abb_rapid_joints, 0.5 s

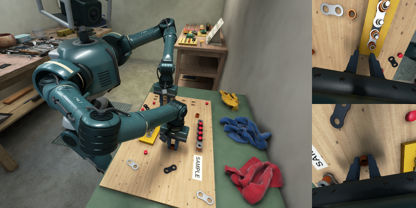R joints 96 36 -111 100 -88 72 -21, 458 -151 879, 0 0 -100, -99 11 0, 20. L joints 113 22 -116 112 -75 67 -14, 378 54 943, -1 0 -100, -99 11 1, 26. Torso joints 383. Base. Camera 492 -609 1444, -19 78 -59, 97 24 1
T_ROB_R: MoveAbsJ [96.4,35.8,-111.5,100.2,-87.8,71.8,-20.5], vmax, fine, tool0;
T_ROB_R: g_MoveTo 19.6;
T_ROB_L: MoveAbsJ [112.9,21.6,-116.2,112.2,-75.2,67.1,-13.8], vmax, fine, tool0;
T_ROB_L: g_MoveTo 25.7;
Set_torso [383.2];
Set_base [0.0,0.0,0.0];

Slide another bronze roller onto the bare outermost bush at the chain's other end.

T_ROB_R: MoveAbsJ [103.3,38.5,-109.7,114.9,-85.2,75.5,-9.5], vmax, fine, tool0;
T_ROB_R: g_MoveTo 0.4;
T_ROB_L: MoveAbsJ [112.9,26.3,-116.0,95.2,-70.3,74.0,-34.9], vmax, fine, tool0;
T_ROB_L: g_MoveTo 30.7;
Set_base [-0.2,0.0,0.0];
